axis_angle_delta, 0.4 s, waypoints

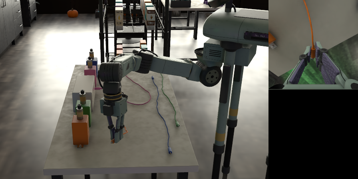R 384 618 87, -7 3 -100, -100 4 8, 11. Base. Camera -204 1655 793, 41 -82 -40, -90 -44 0

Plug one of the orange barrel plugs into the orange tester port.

position: 3.4 -3.4 0.9; rotation: 0.04 0.15 -0.99 24.8; gripper: 0.0
base: 0.0 0.0 0.0
